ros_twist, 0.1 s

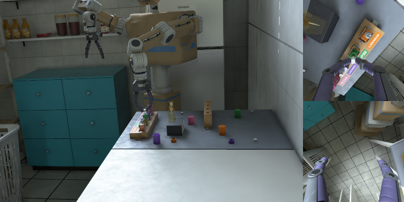R 308 -269 307, 0 0 -100, 0 100 0, 126, tips 0 -74 146, 0 74 147. L 532 295 108, -2 2 -100, 89 -45 -3, 8, tips 0 12 145, 0 -13 146. Base. Camera 1704 1317 581, -74 -61 -27, -62 78 -7

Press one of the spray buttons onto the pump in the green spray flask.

right_twist: {linear: {x: 0.000, y: 0.000, z: 0.000}, angular: {x: 0.00, y: 0.00, z: 0.00}}
right_gripper: {position: 0.126}
right_thumb: {thumb_x: 0.000, thumb_y: 0.000, thumb_z: 0.000}
right_index: {index_x: 0.000, index_y: 0.000, index_z: 0.000}
left_twist: {linear: {x: -0.008, y: -0.004, z: -0.022}, angular: {x: 0.00, y: 0.00, z: 0.00}}
left_gripper: {position: 0.000}
left_thumb: {thumb_x: 0.000, thumb_y: 0.000, thumb_z: 0.000}
left_index: {index_x: 0.000, index_y: 0.000, index_z: 0.000}
cmd_vel: {linear: {x: 0.000, y: 0.000}, angular: {z: 0.00}}
